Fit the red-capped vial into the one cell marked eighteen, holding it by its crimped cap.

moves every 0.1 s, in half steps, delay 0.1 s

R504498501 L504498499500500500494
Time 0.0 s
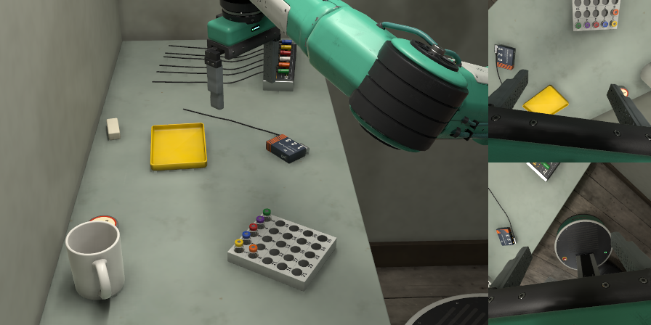C535 R553619596501600500569499573110e638578634 L500633489501600500431500427110e545589408

L504502494500508500500
L506508487500520500485
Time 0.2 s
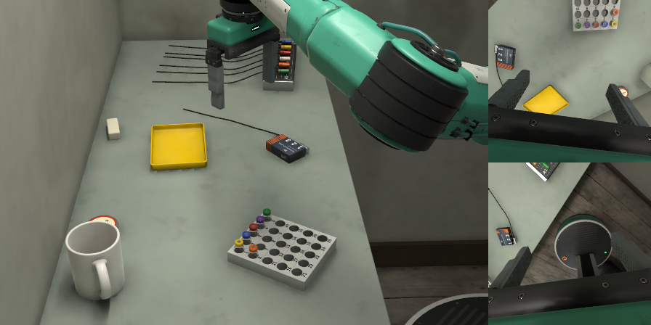C535 R554619596501600500569499573110e638578634 L500633489501600500431500427106e545590408

L507518477500530500500
L506526468501534502486
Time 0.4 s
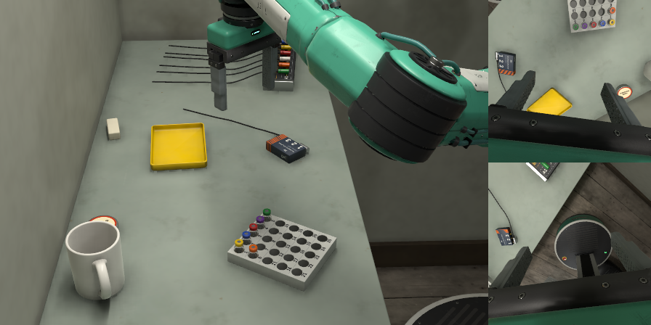C535 R554619596501600500569499573110e638578634 L501635487501600500424500435091e545592407

L506532464500536500500
L508534463498538501487e514536474
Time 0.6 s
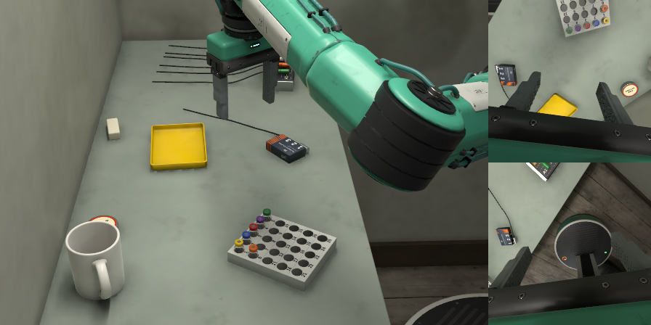C535 R554619596501600500569499573110e638578634 L501638485501600500418501443077e545599404

L509536465498538501500e526512476
L510536467498538501487
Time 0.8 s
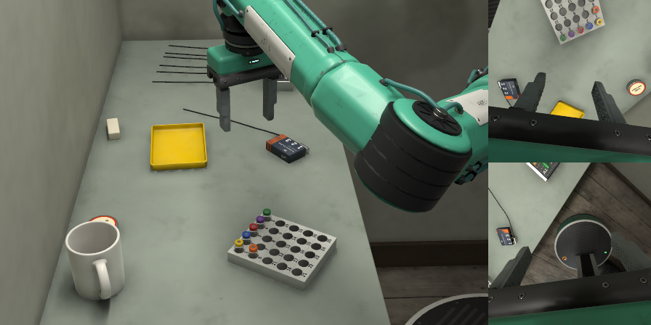C535 R553619596501600500569499573110e638578634 L502643480501600500409501459064e547603401

L508538468500538500500
L507540470500536500487
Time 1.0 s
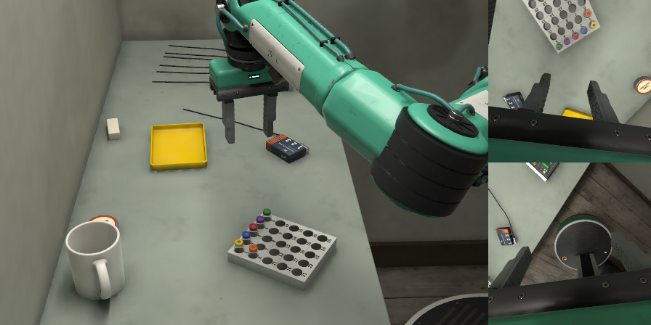C535 R554619596501600500569499573110e638578635 L503647476501600500404500473052e550603398

L505542473501536502500
L507544477499538503487
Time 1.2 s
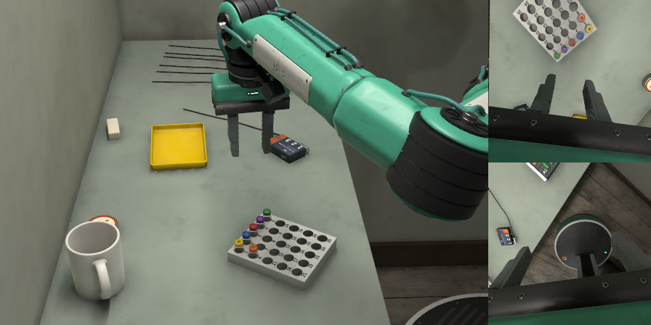C535 R554619596501600500569499573110e638578635 L503652473501600500401501487039e554603396

L507544478498538501500
L507544483500538500500
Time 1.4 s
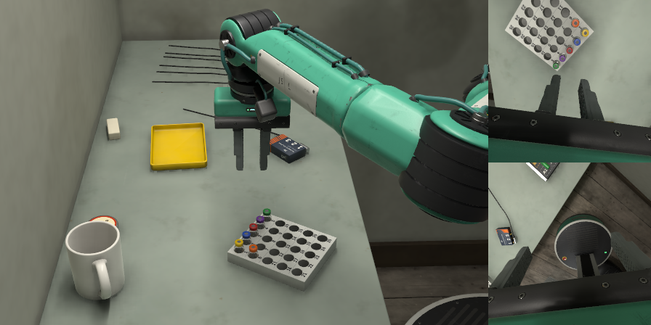C535 R554619596501600500569499573110e638578634 L503656471500600500400500498026e557603394

L504546486500538500500
L504548488500536500500
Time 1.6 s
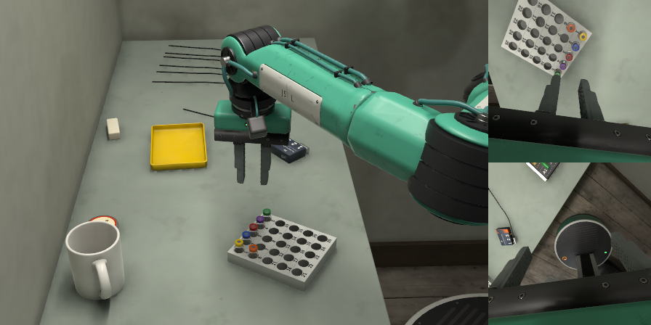C535 R554619596501600500569499573110e638578635 L504661469500600500401500513026e559603393

L504544492501536502500
L503534497501538502500
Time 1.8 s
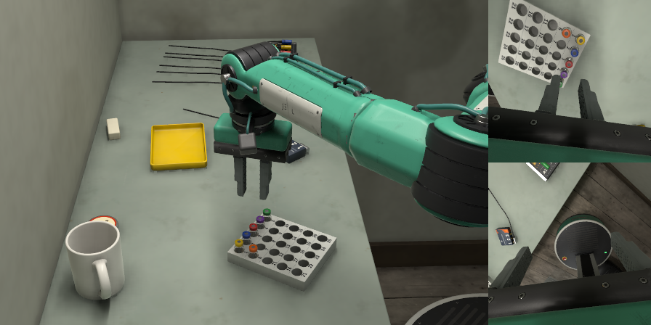C535 R554619596501600500569499573110e638578635 L504669467501600500405501530026e560603393

L504524499498532501500
L504516499500520500500
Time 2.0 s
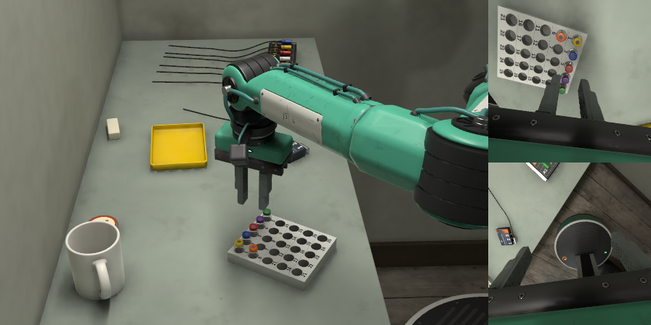C535 R554619596501600500569499573110e638578635 L504672467500600500410500544026e560604393

L502506499500510500500
hold
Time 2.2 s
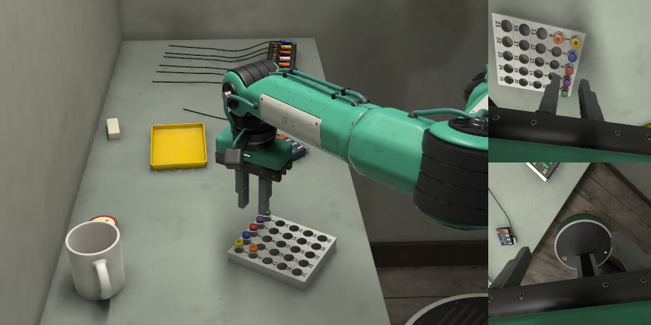C535 R553619596501600500569499573110e638578635 L504674467500600500413500549026e559604393

L502498499
hold
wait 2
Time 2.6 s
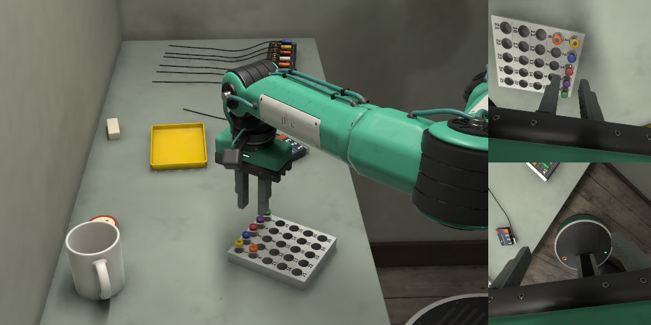C535 R554619596501600500569499573110e638578635 L504674467500600500413500550026e559604393

hold
L506496500
hold
L504496501
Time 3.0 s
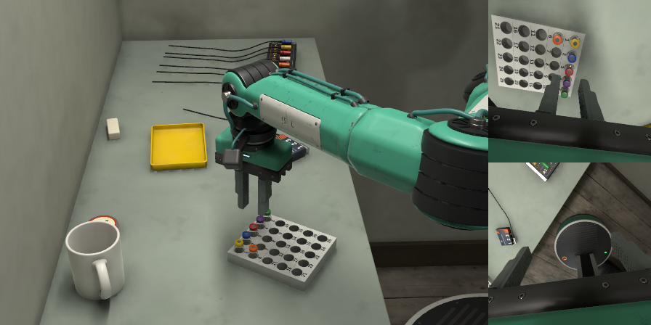C535 R554619596501600500569499573110e638578635 L504674467500600500413501550026e559604393

hold
hold
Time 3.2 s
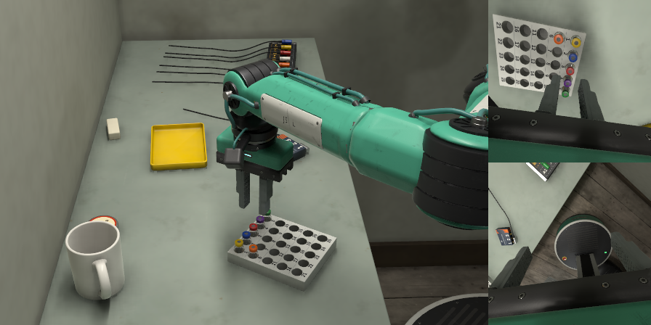C535 R554619596501600500569499573110e638578635 L504674467500600500413500550026e559604393

L502512499
L500528500500502500500
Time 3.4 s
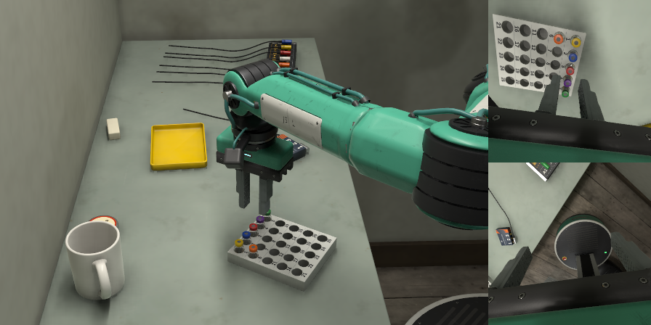C535 R554619596501600500569499573110e638578635 L504674467500600500413500550026e559604393

L500534500
L499532498
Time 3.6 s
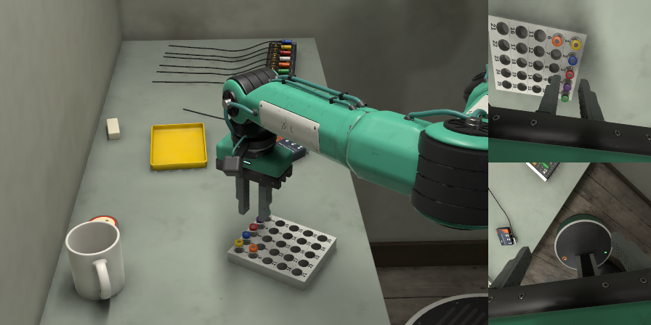C535 R554619596501600500569499573110e638578635 L504678467501600500414501551026e559604393

L501526497
L504516499
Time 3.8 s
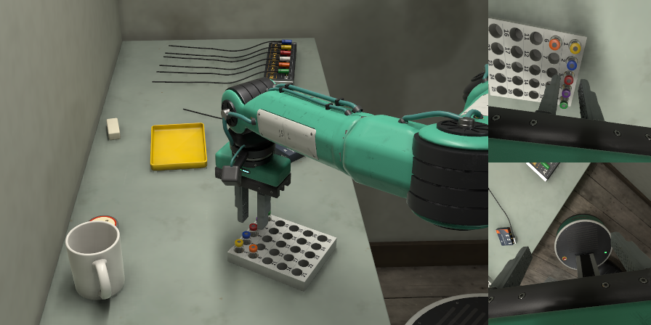C535 R553619596501600500569499573110e638578635 L504682466501600500414501551026e558605393

L504510501
L503506501
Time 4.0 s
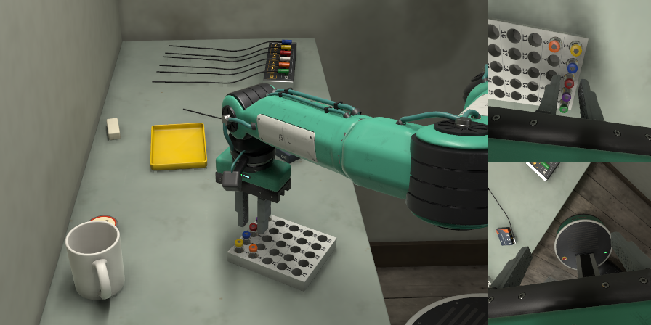C535 R554619596501600500569499573110e638578635 L504683466501600500414501550026e557605393

hold
hold
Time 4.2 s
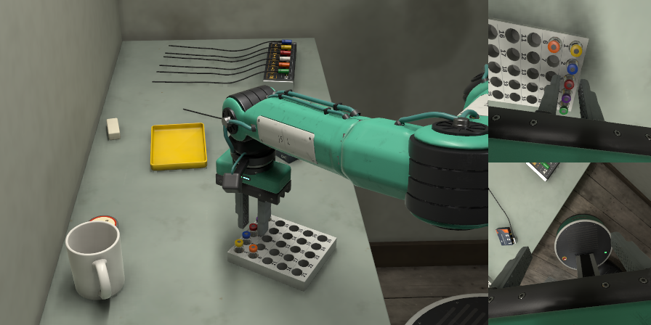C535 R554619596501600500569499573110e638578635 L504684467501600500414501550026e557605394

L502498499500502500495
hold
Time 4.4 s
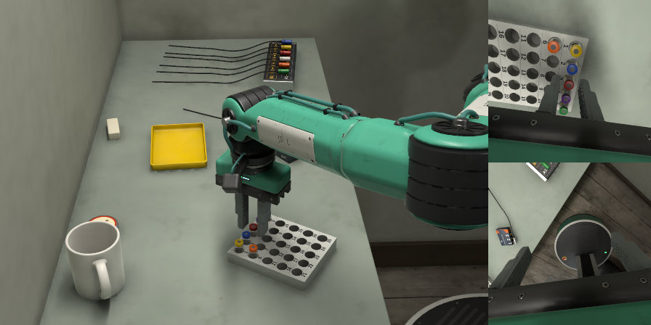C535 R554619596501600500569499573110e638578635 L504684467501600500414501550026e557605394

L504498499501500502495
hold
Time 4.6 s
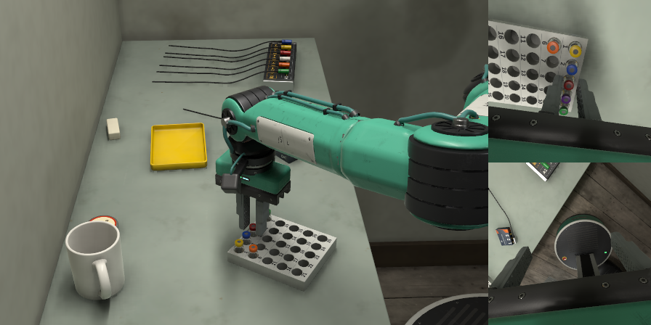C535 R554619596501600500569499573110e638578635 L504684466501600500414501551021e557605394

L503496501500500500495
hold
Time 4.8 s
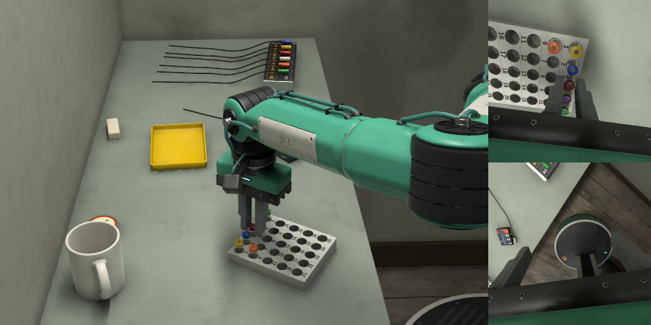C535 R554619596501600500569499573110e638578635 L504684466500600500414500551013e557605393

L502498499500500500496
hold
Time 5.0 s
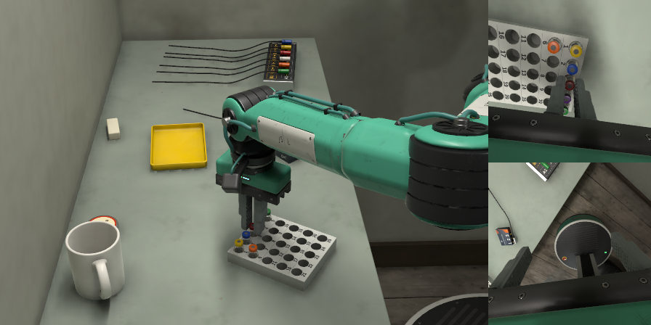C535 R554619596501600500569499573110e638578635 L504684467500600500414500551012e557605394

L504498501500500500496
hold
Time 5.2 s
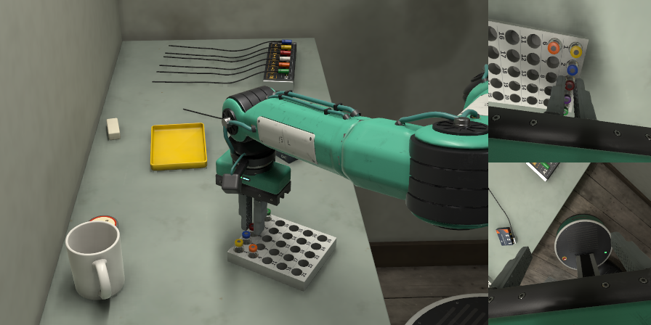C535 R554619596501600500569499573110e638578635 L504684466500600500414500551012e557605393

hold
L502496499
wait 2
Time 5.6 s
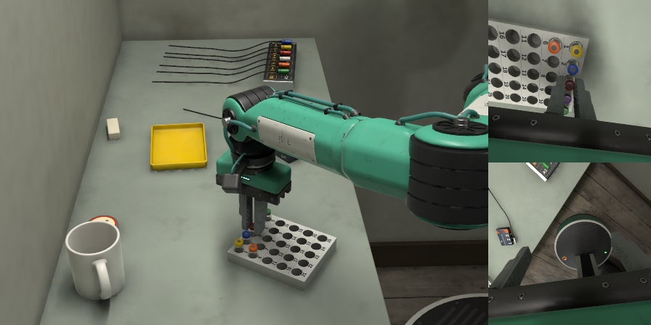C535 R554619596501600500569499573110e638578635 L504684466501600500414501551012e557605394

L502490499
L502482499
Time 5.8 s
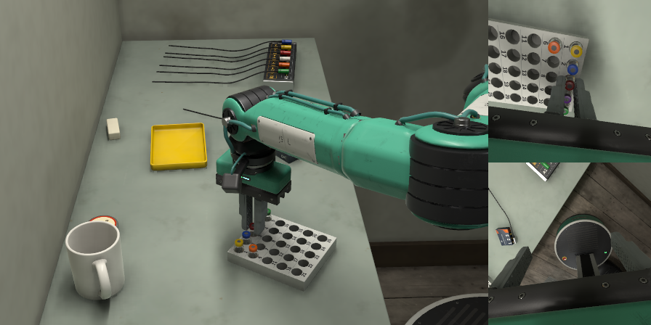C535 R554619596501600500569499573110e638578635 L504684466501600500414501551012e557605393

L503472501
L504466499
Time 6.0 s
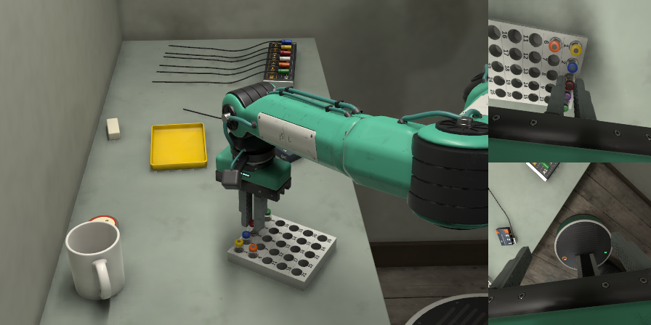C535 R554619596501600500569499573110e638578635 L504682466501600500414501551012e558604393

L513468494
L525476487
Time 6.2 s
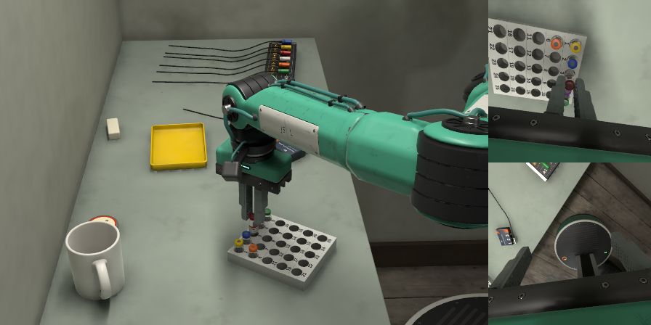C535 R554619596501600500569499573110e638578635 L504679466500600500414500551013e559604393

L540488480
L550496472
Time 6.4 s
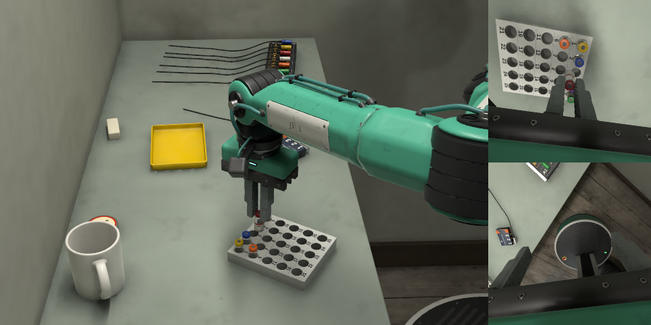C535 R553619596501600500569499573110e638578635 L507676464500600500414500551013e562602392

L553500469
L551502470
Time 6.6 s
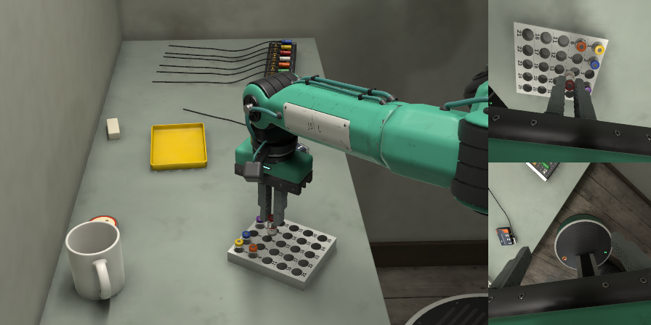C535 R554619596501600500569499573110e638578635 L513676461500600500414500551012e568599391

L541506477e541490490
L529508486e523498494
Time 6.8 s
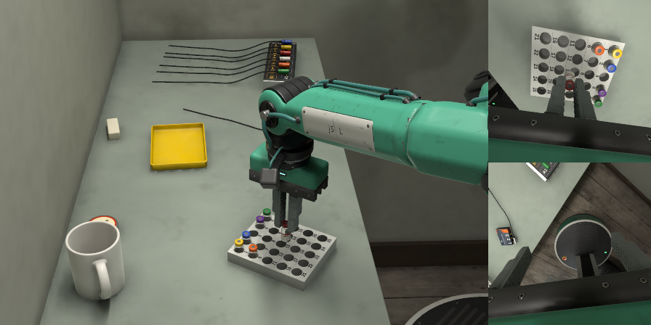C535 R554619596501600500569499573110e638578635 L518677458500600500414500551012e574596389

L516506492
L507504495
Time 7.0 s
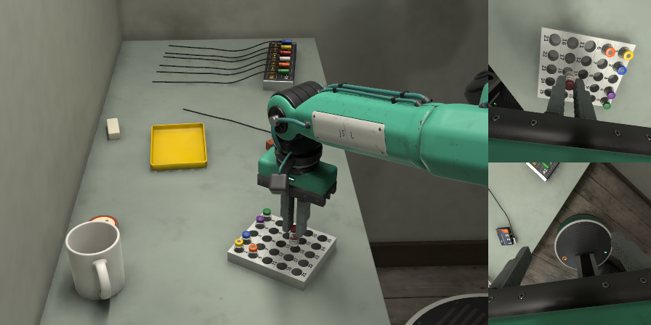C535 R554619596501600500569499573110e638578634 L520678457500600500414500551012e578596388

hold
hold
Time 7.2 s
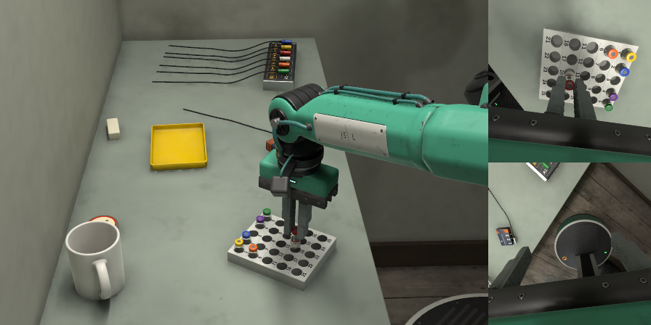C535 R553619596501600500569499573110e638578634 L521678456501600500414500551012e578596388

hold
L503502501
L503506501
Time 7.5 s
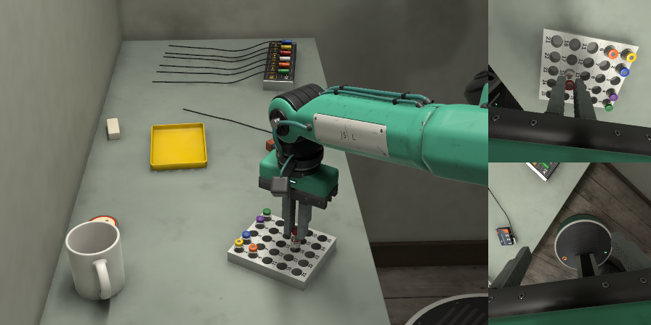C535 R554619596501600500569499573110e638578634 L521678456501600500414500551012e578596388

L504508499
L504506499
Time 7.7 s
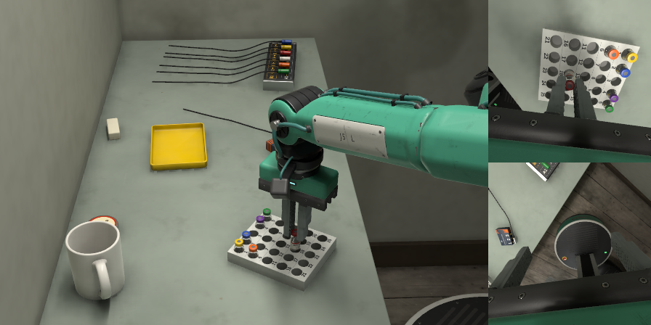C535 R554619596501600500569499573110e638578634 L521680457501600500414500551012e578596388

L502502499
hold
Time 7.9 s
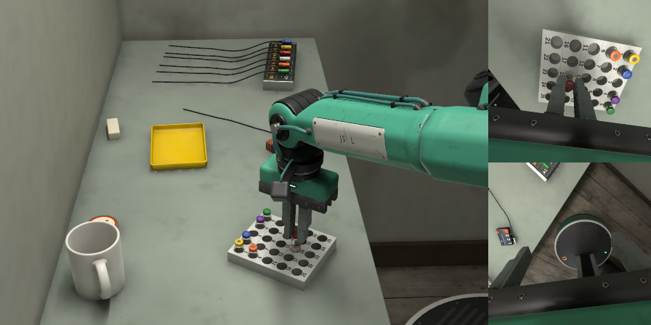C535 R554619596501600500569499573110e638578634 L521680456501600500414501551012e578596388

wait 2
L504504501
L504512501
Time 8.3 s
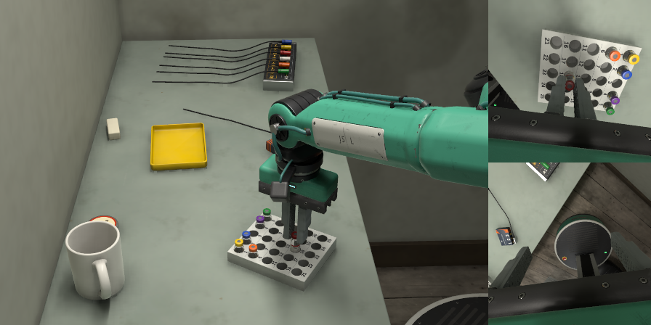C535 R554619596501600500569499573110e638578634 L521680456501600500414501551012e578596388

L502514499
L502510499
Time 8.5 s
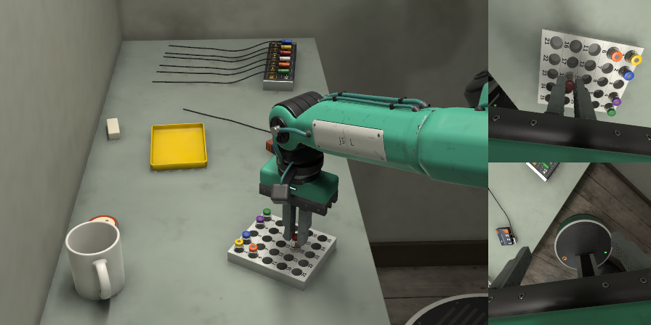C535 R554619596501600500569499573110e638578634 L521682456501600500414501551012e577596388

L503506501
L503504501
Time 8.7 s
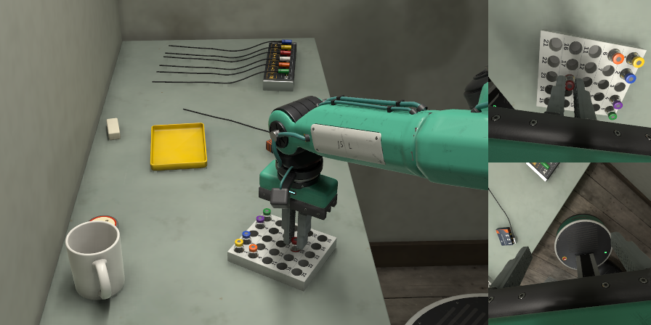C535 R554619596501600500569499573110e638578634 L521683456501600500414501551012e576596389

hold
hold
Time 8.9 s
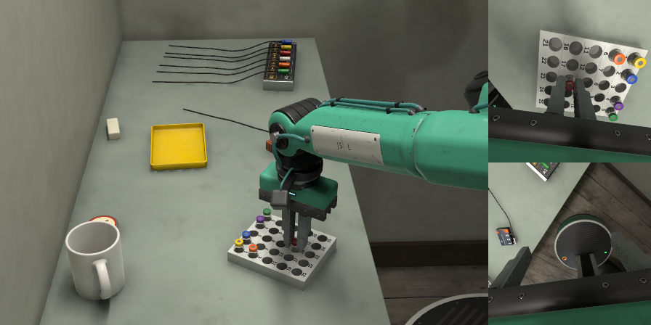C535 R554619596501600500569499573110e638578634 L521684456501600500414501551012e576596389

L502498499500500500514
hold
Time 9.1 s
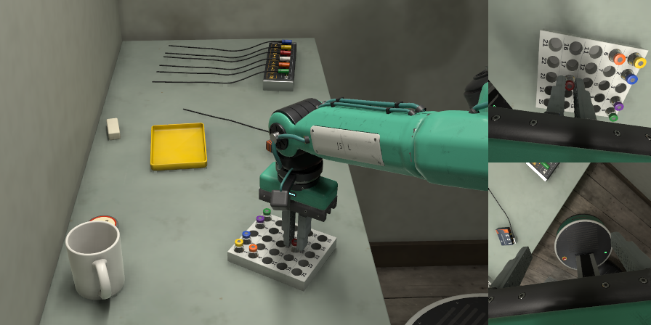C535 R554619596501600500569499573110e638578634 L521684456501600500414501551012e576596389

hold
hold
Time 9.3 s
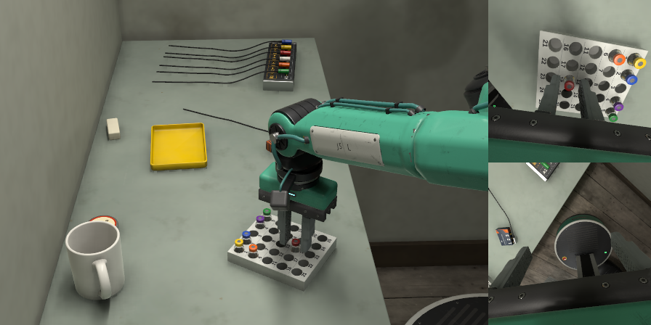C535 R554619596501600500569499573110e638578634 L521684456501600500414501551026e576596389

L503496501
L503482501
L504464499501500502516
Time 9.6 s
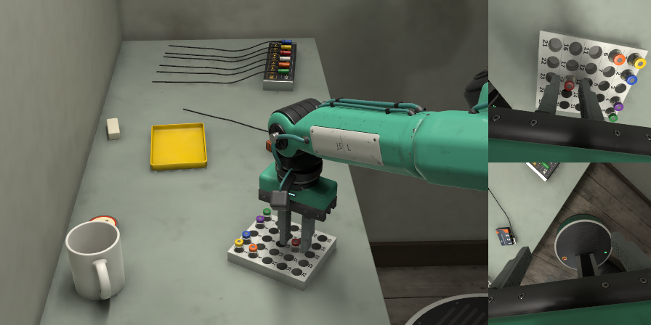C535 R554619596501600500569499573110e638578634 L521684456501600500414501551026e576596389

L504440499
L503420501500500500529
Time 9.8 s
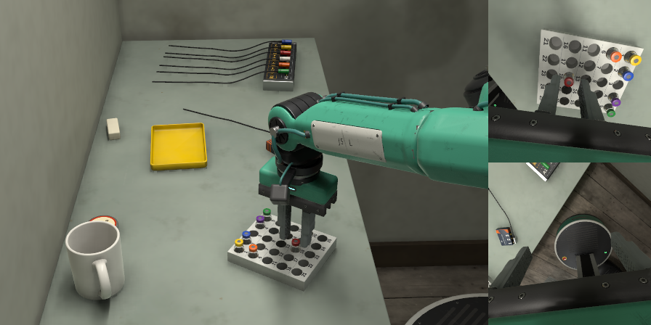C535 R553619596501600500569499573110e638578634 L521681456500600500414500551030e578596388

L503416501
L502426499
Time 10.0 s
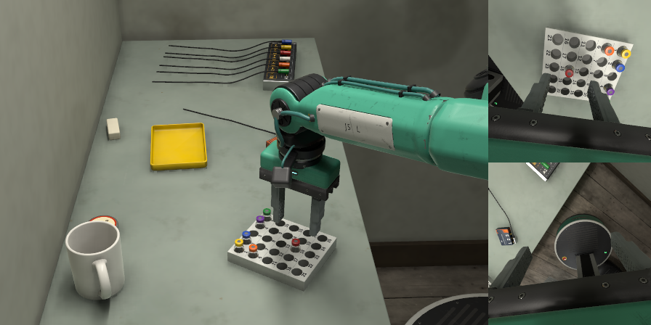C535 R554619596501600500569499573110e638578634 L521672457500600500414500551059e581594388

L502454499
Le496506499
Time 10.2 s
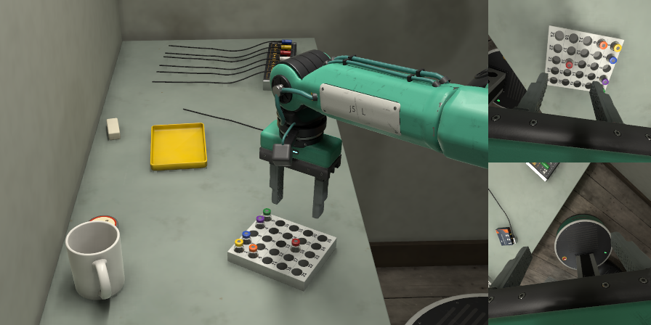C535 R554619596501600500569499573110e638578634 L521664457500600500414500551059e583594388

hold
hold
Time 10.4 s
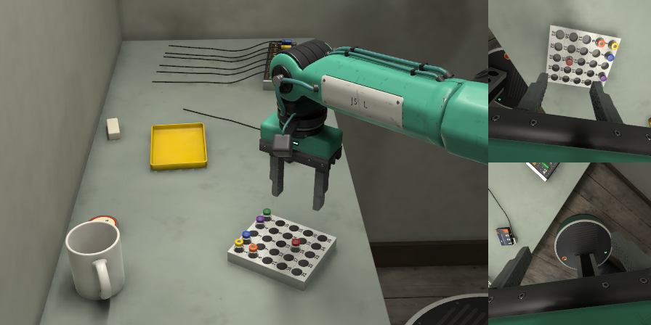C535 R554619596501600500569499573110e638578634 L521662457500600500414500551059e583594388

hold
hold
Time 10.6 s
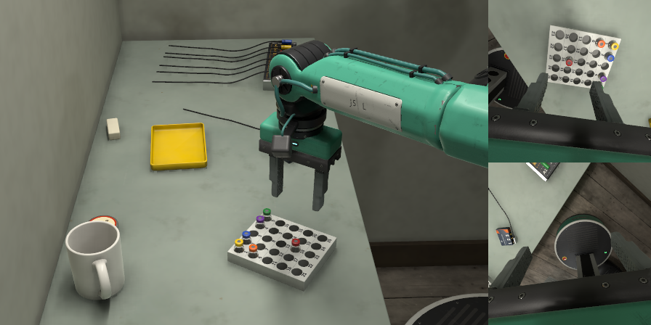C535 R553619596501600500569499573110e638578634 L521662457500600500414500551059e583594388

hold
hold
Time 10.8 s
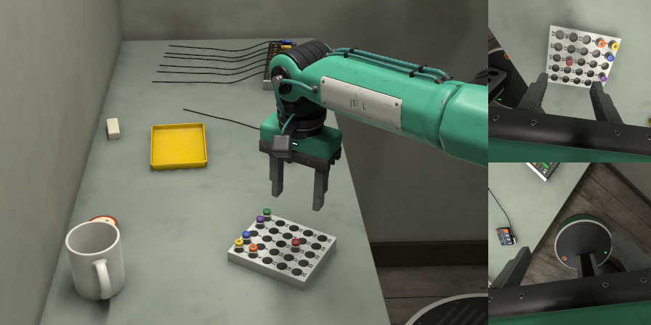C535 R554619596501600500569499573110e638578634 L521662457500600500414500551059e583594388

hold
hold
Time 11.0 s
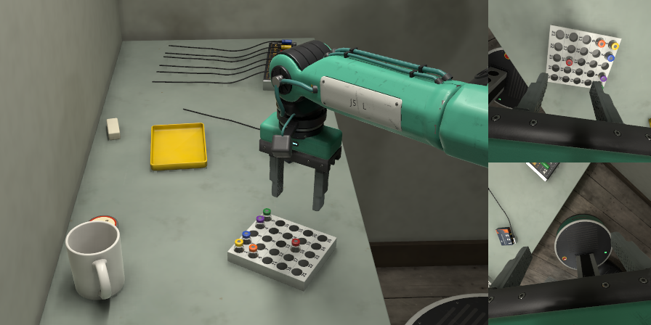C535 R554619596501600500569499573110e638578634 L521662457500600500414500551059e583594388

hold
hold
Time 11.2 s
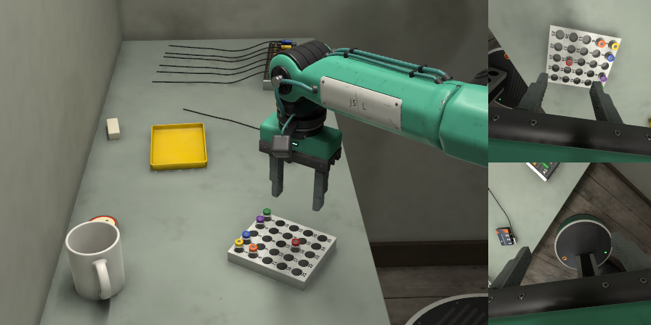C535 R554619596501600500569499573110e638578634 L521662457501600500414500551059e583594388

done
